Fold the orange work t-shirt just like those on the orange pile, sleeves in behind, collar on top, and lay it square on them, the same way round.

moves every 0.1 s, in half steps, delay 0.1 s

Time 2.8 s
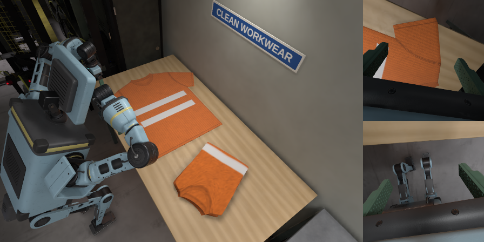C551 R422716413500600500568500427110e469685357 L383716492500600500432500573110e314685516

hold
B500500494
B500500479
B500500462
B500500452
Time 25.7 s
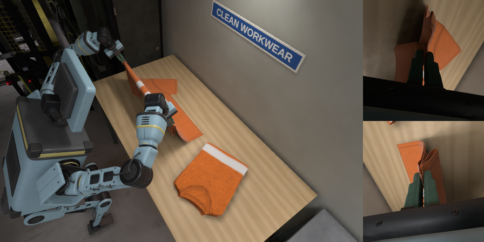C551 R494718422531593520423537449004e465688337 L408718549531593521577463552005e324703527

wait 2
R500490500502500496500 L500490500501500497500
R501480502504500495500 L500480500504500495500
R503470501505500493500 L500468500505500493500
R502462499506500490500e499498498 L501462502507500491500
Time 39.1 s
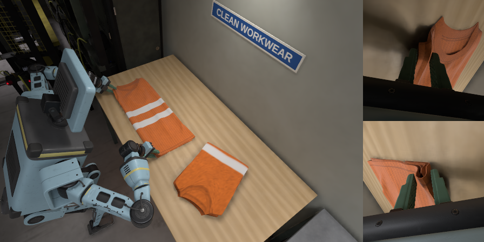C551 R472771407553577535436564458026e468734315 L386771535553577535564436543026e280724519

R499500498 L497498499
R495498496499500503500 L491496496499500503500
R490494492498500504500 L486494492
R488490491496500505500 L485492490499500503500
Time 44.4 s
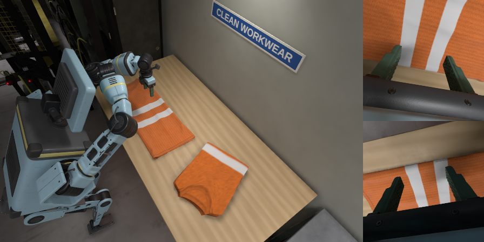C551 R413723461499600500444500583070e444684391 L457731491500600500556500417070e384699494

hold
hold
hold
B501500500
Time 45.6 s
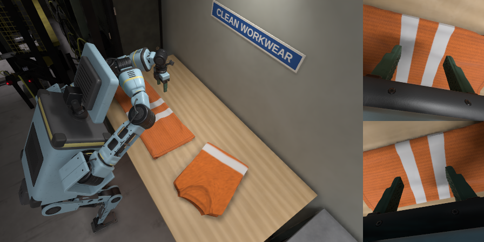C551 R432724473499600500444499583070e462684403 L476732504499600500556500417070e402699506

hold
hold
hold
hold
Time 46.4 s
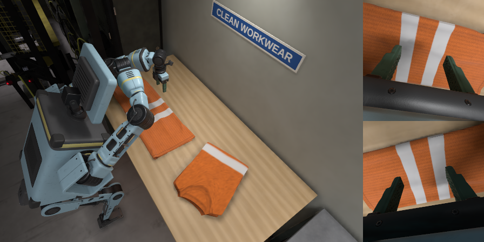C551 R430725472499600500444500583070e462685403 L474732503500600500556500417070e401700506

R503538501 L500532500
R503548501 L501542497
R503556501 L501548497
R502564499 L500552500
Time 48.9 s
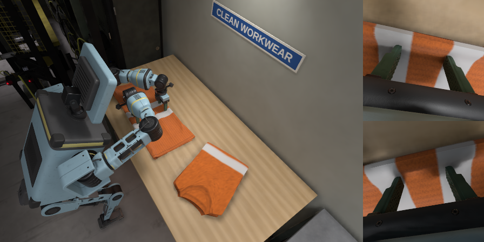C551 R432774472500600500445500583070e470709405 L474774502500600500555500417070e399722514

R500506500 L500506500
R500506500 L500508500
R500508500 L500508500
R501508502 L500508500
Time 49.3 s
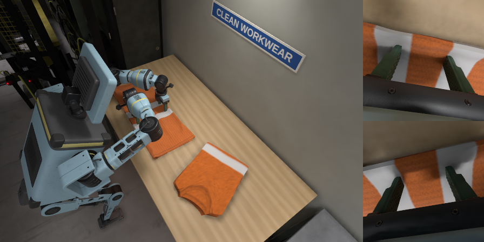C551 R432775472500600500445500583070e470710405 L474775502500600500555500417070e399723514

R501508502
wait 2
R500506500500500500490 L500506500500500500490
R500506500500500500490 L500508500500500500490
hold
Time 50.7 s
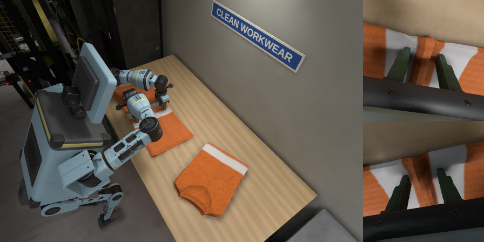C551 R432775472500600501445500584044e470710405 L474775502500600500556500417043e398723514

hold
R500508500498498501490 L500510500498500501493
R500506500498498501490
hold
L500508500
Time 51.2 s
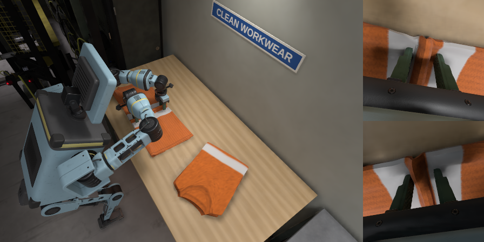C551 R432775472500600500444500583034e470710405 L474775502500600500556500417036e398723514

R502508499500500500493 L500508500500500500490
L500508500500500500490
hold
L500510500
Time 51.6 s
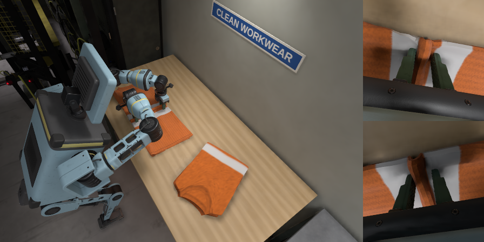C551 R432775472500600500444500583028e470710405 L474775502500600500556500417027e398723514

R501506502500500500492 L500510500500502500493
hold
R500508500
hold
R500508500498500501490 L500508500498500501490
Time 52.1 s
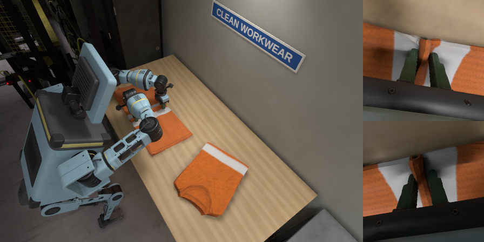C551 R432775472500600501444500583020e470710405 L474775502501600500555500417020e398723514

R500506500498500501490 L500508500498500501490
R502508499498500501494 L500510500500500500494
R502508499500500500494 L500510500501500502494
R502506499500500500494 L500510500501500502495
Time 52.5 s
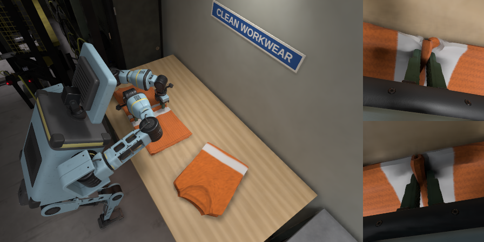C551 R432775472500600500445500583009e470710405 L474775502501600500555500417007e398723514

hold
R501508502
L502508499
hold
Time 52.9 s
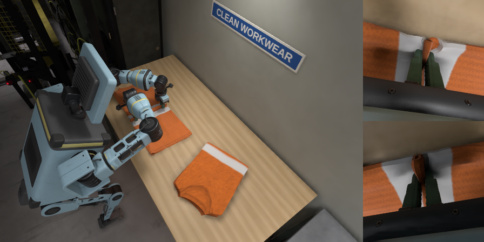C551 R432775472500600500445500583008e470710405 L474775502500600501555500417007e398723514

hold
R502502499 L500504500
R502498499 L500498500
R500488500 L502488499
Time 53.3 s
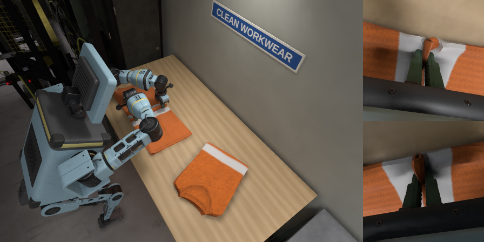C551 R432774472500600500445500583008e470710405 L474775502500600501555500417007e398723514

R500478500 L502478499
R500470500 L500468500
R500464500 L500462500
R500458500 L500458500498500501500
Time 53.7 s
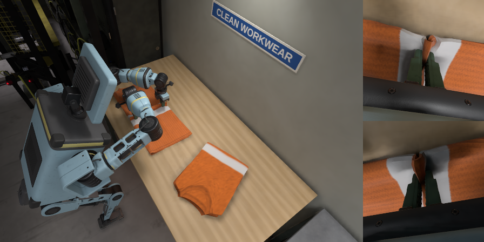C551 R432768472500600500444500583008e470706404 L474768502500600501555500417007e399720514

R500456500 L500456500
R499454498 L500454500
R499452498 L500454500500502500500
R500454500 L500454500
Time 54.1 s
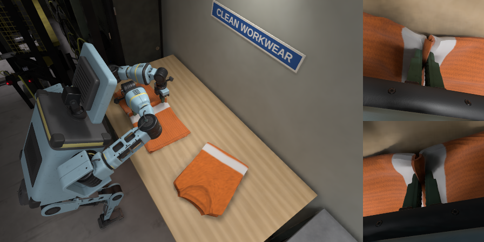C551 R432758472500600500445500583008e469702403 L474758502500600500555500417007e399715513

R500456500499500498500 L502456499
R500458500 L500460500
R498460501 L500462500
R500468500e496490500 L500468500e500476493
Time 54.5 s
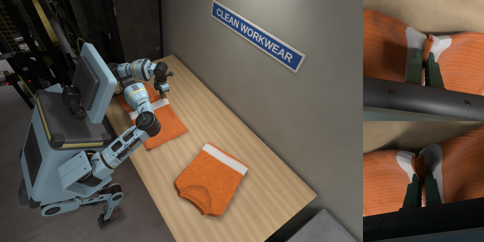C551 R432749472501600500445501583008e468697403 L474749502500600500555500416007e400711511

R500472500e495486499 L500472500
R500480500e496488498 L500480500
R500488500e497492499 L500486500
R500494500e499496498
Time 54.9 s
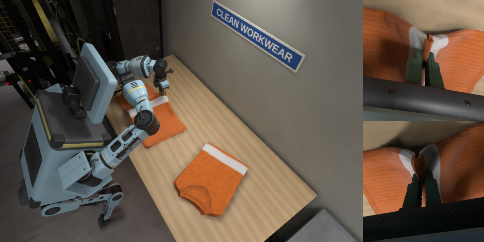C551 R432744472501600500445501583008e467695403 L474745502500600500555500417007e400707510

hold
hold
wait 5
R500498500 L500496500
R500488500e500494500 L499488498e503506498
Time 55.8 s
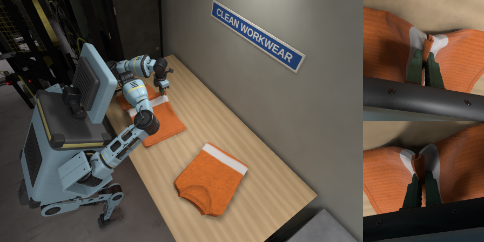C551 R432744472501600500445501583008e467694403 L474744502500600500555500417007e400707510

R499474498e499484498 L499474498e507504491
R499462498e496472498 L500462500e506492490
R500452500e495468499 L500452500e508482486
R498452501e493466500 L500450500e505476485
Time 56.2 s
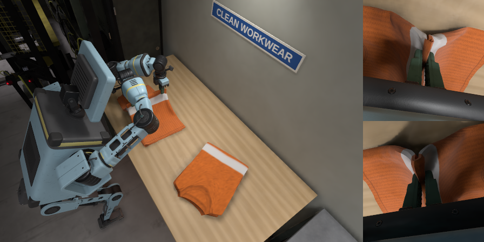C551 R432738472501600500445501583008e466689403 L474738502500600500555500416007e402706507

R500464500e496470500 L500462500e503476489
R500464500e496468498 L500464500500500500500e501474490
R500462500e496466498 L501462502e501470490
R500462500e495464499 L500462500e501468490
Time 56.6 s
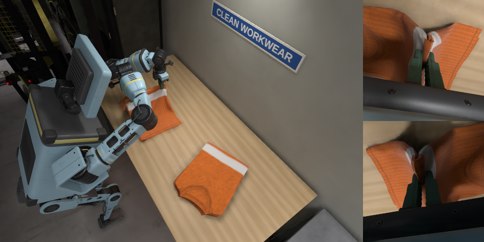C551 R432728472501600500445501583008e465682402 L474728502500600499555499417007e402700505

R500464500e495466499 L502464499e502468487
R500466500e496468498 L500466500e501472490
R500464500502500499500e496468498 L500464500e501470490
R500464500e495468499 L500464500e500470488
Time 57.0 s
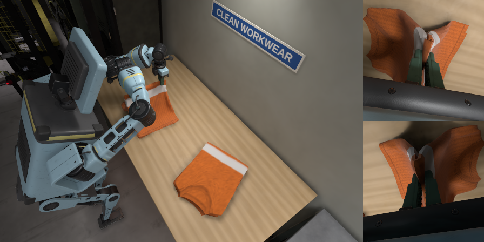C551 R432721472501600500445501583008e464675402 L474720502500600500555499417007e403693502

R499468498e495470499 L499468498e500472488
R500470500e496472500 L500470500e500472488
R500466500e495468499 L501466502e499468487
R500468500e495468499 L500470500e501472486
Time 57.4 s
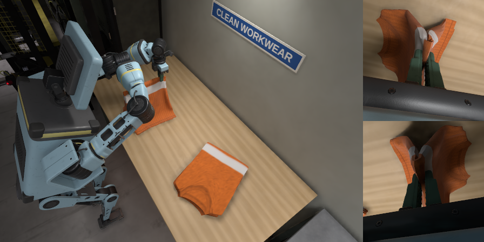C551 R432713472501600500445500583008e463668401 L474713502500600500555499417007e403686500

R500478500498502501500e495472499 L499478498e499476487
R500486500e496480500 L502490499e500482488
R501498502 L501502502e501498495
R500504500
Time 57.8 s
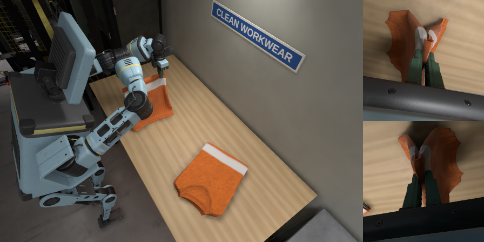C551 R432709472501600500445501584008e462664401 L474709502500600500555500417007e403683497

L500498500
hold
hold
hold
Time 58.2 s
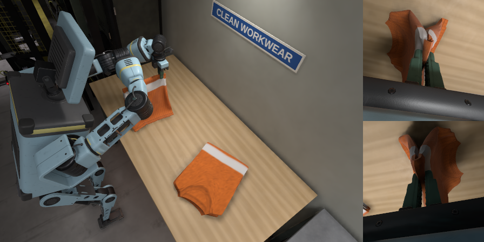C551 R432709472501600500445501584008e462664401 L474710502500600500555500417007e403683497

hold
hold
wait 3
R497494499 L499494498
R496488498 L496488498
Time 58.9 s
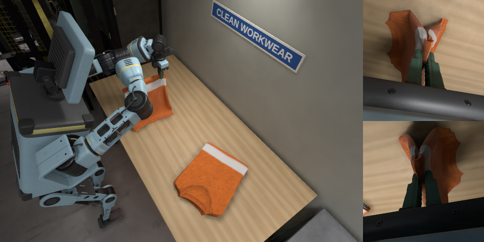C551 R432709472501600500445501584008e462664401 L474709502500600500555500417007e403683497

R494480497501498502500 L493478495e497480506
R490474494 L491472493e493472509
R487468494 L489468493e495474507
R485464490 L486466492e492472510
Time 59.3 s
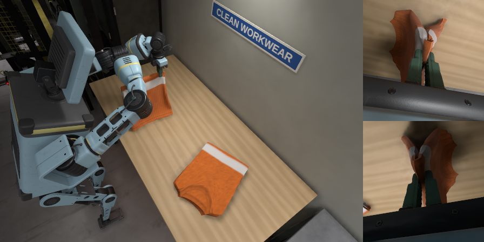C551 R430704471500600500444500583008e461661401 L473704500500600500555500417007e402679499

R482460490 L482460490e488470512
R481460488 L480458489e485466514
R480460486500498500500 L480458489e484466512
R481460483500496500500 L479460487501498502500e484464509
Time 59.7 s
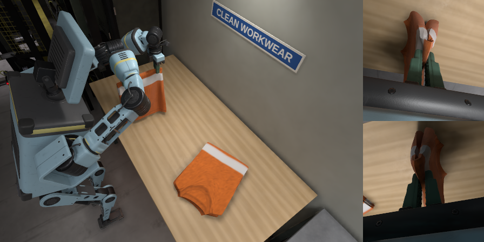C551 R426695468500600500444500583008e459656400 L469695498500600500555500417007e398672502

R483460482500496500500e491470489 L477460488501496502500e483464510
R482464481499496503500e489462485 L475464489498494501500e481470511
R480464482500494500500e489464485 L475462489e481470511
R481470483500494500500 L476470491500496500500e481476511
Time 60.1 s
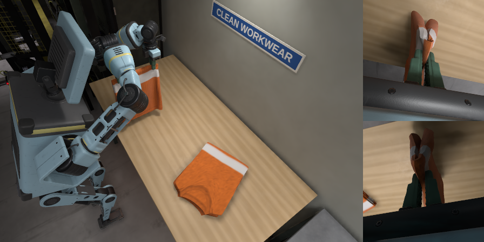C551 R422687464500600500441500581008e457649397 L463687495500600499558500419007e394665504

R484474484 L479474492500496500500e484480509
R487478486500496500500 L483478494500496500500e483478507
R489484490 L487484494e489482504
R493488492 L489488497e490484503
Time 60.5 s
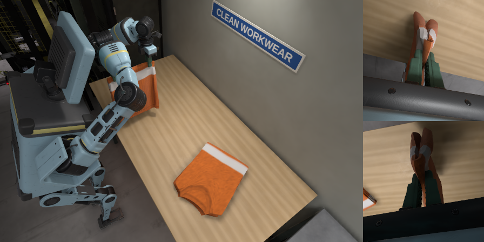C551 R419683461500600500439500579008e456647396 L460683494500600500560500420007e391661506

Le494488501
hold
R500500500
hold
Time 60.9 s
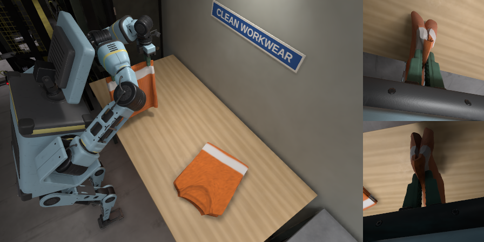C551 R419682461500600500439500579008e456646396 L459682494500600500560500420007e390659506

hold
L500500500500498500500
L500500500
hold
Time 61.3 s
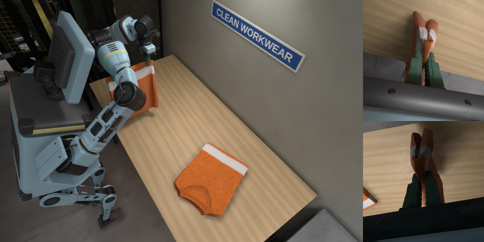C551 R419682461500600500439500579008e456646396 L459682494500600500561500421007e390659506

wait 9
R501500495500496500500 L501500497500498500500
R506498490500494500500 L500498496501494502500
R510498485500492500500 L499498494501492502500e500490496
R511498480500490500500 L499498494500490500500e495484499
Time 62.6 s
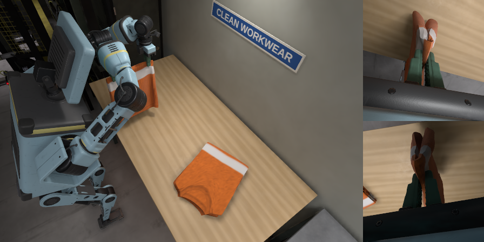C551 R420682459500600500436500577008e458647394 L459682493499600500564500423007e390659506

R514498476500488500500 L499498494500488500500e495488499
R514498473500486500500 L498498492500484500500
R517498469500484500500e519494468 L497498488500482500500e494486497
R519498466500482500500e515484459 L496496486500482500500e491480496
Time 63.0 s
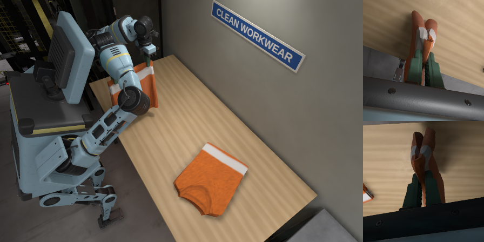C551 R423681453500600500428500570008e462647389 L458682491500600500572500431007e389656505

R520496463500480500500e518490459 L493494483500482500500e491478496
R520494458498480501500e523502464 L492494482500480500500e489478497
R523494456498478501500 L492494482500478500500e488474495
R525496455500476500500 L490496478501476502500e487474494
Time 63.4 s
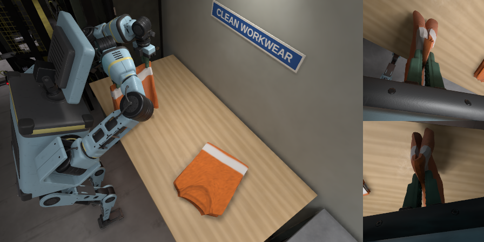C551 R428680444500600500418500558008e466646380 L457680487500600500582500442007e387651505

R526496453500476500500e520500451 L488494475500474500500e489480497
R525494451500474500500e513490444 L486492471500474500500e490484499
R525494451500474500500e517498446 L483496471500474500500
R526492450500474500500e520510451 L482492469500474500500
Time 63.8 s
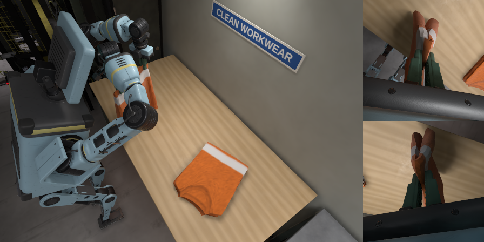C551 R434679434500600500409500541008e471646369 L454679481500600500591500459007e384647504

R528494449498472501500e517510450 L481494467500472500500
R530496448498472501500e510498441 L480496463500472500500
R528494449500472500500e510500441 L478492459500472500500
R527492447500470500500e512512449 L477492458499470503500
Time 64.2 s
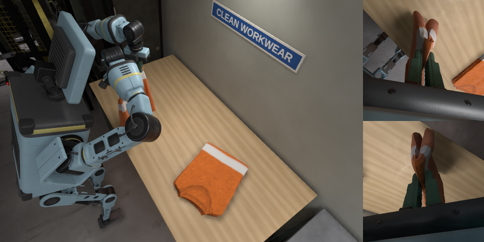C551 R440678423500600500402500522008e474647357 L449678473500600500598500479007e382644504

R528494449500470500500 L476494456499470503500
R529494451499472498500e507510449 L477496453500472500500
R527494452499472498500e500500444 L477492453500472500500
R526492453500472500500e500506449 L474492452500470500500
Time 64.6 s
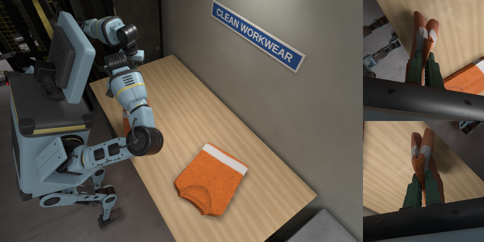C551 R446677412500600500400500500008e475650346 L445677463500600500600500500007e381640501

R527494454498472501500e504516456 L475494450500470500500e500490488
R528494456498472501500e500510456 L475494450500472500500e502488487
R526498457500472500500e495504452 L475498450499472503500e500484484
R522498459500472500500e497510455 L476498447498472501500e497480479
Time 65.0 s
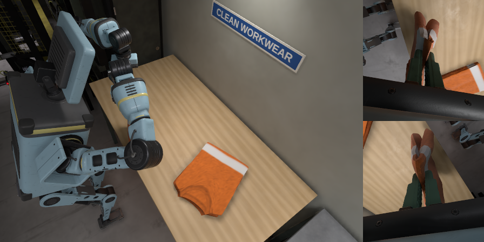C551 R452676402500600500402500479008e475652335 L439676452500600500598500522007e380637498

R521500460499472498500e499516463 L478500446500472500500
R520498463499474498500 L477500449500474500500
R520498467500476500500 L478498450500476500500e505490481
R519500468498476501500e495512468 L479500452500476500500e514502485
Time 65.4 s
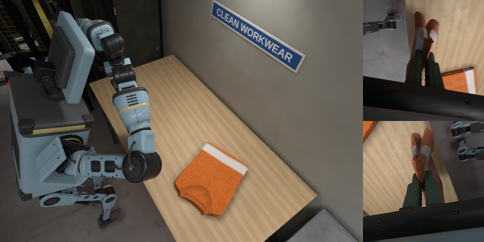C551 R456676394500600500408500460007e475656328 L434676441500600500592500540007e380634494

R517500469498478501500e489502465 L481500451498478501500e521508485
R513500471500480500500e491504468 L482500453498478501500e520506483
R513500474500480500500e495508475 L484500456500480500500e513498479
R512500477499482498500e494506478 L485500458500482500500
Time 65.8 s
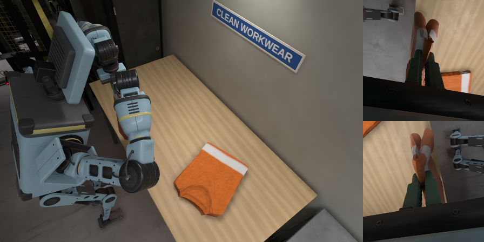C551 R460676388500600500416500446007e474657321 L431676430500600500584500554007e384634490

R511500480499484498500e492504479 L487498461500482500500e511496480
R509500481500484500500e492502479 L487500466500484500500e518506483
R507500484500486500500e492502482 L490502471499486503500e514504485
R506498487500488500500e494500485 L492500475501488502500e506498483
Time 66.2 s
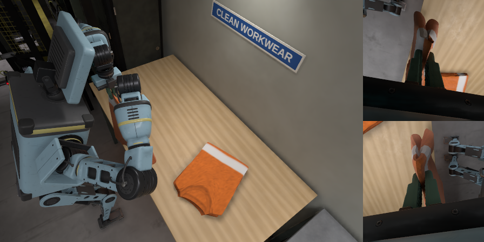C551 R462676384500600500423500436007e472658316 L428676423500600500577500564007e386634486

R506498490500492500500e493500488 L492498479500492500500e506498487
R505500493500494500500e495500491 L493498483500494500500e508504493
R502500496500496500500 L497500490
hold
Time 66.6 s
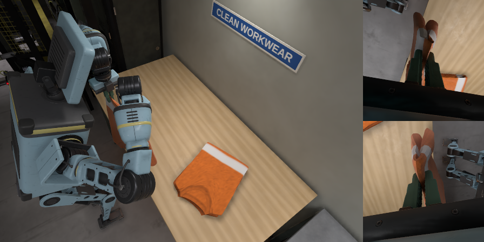C551 R463676382500600500426500433007e471658314 L427676419500600500574500567007e388634483

hold
hold
hold
L500500500500498500500
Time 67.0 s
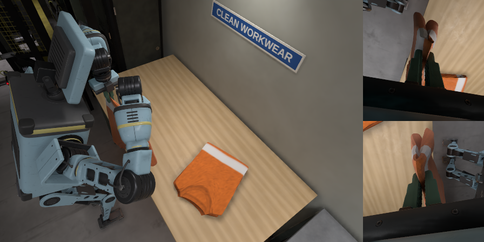C551 R463676382500600500426500433007e471658314 L427676419500600500574500567007e388634483

hold
hold
hold
hold
hold
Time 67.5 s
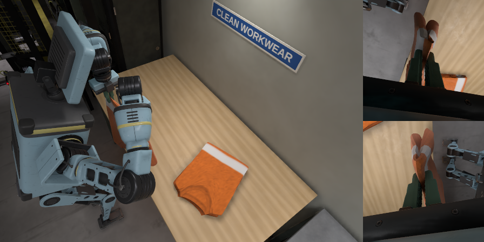C551 R463676382500600500426500433007e471658314 L427676419500600500574500568007e388634483

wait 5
Le515518505
Le527534510
L501500502
Le509514504
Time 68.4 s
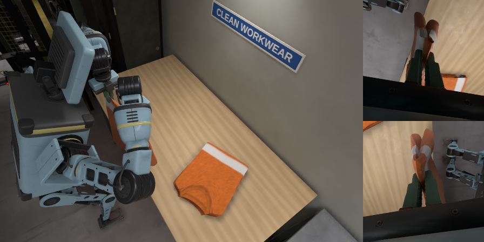C551 R463676382500600500426500433007e471658314 L427676419500600500574500568007e391639485

hold
hold
hold
hold
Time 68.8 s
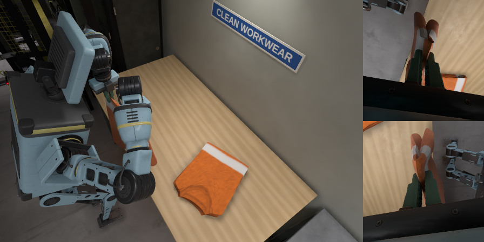C551 R463676382500600500426500433007e471658314 L427676419500600500574500568007e392640485

B500497501
B500494501
B500491502
B500488502
B500485503
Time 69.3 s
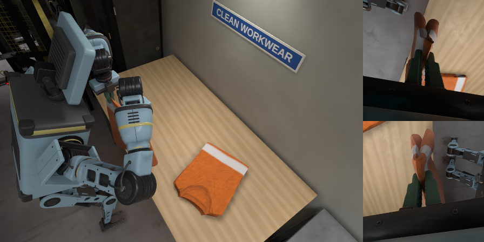C551 R464676380500600500426500432007e474658312 L428676417500600500573500568007e394640482

B501483504
B501480504
B501478505
B500475505
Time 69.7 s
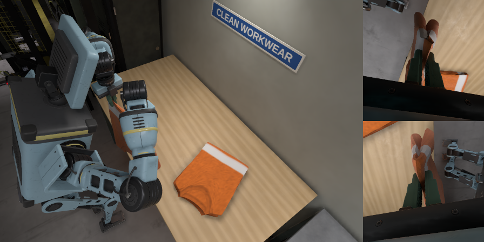C551 R469676375500600500427500432007e480658307 L433676411500600500573500569007e397640475

B500473506
B501471506
B501469506
B501467507
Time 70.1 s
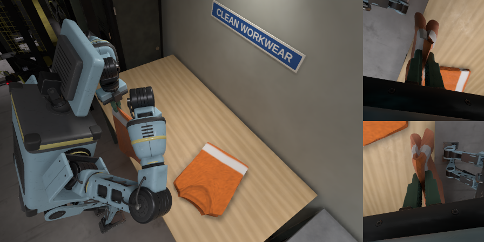C551 R476676367500600500428500430007e488658299 L439676403500600500571500570007e403640466

B501465508
B501464508
B501463507
B501462508
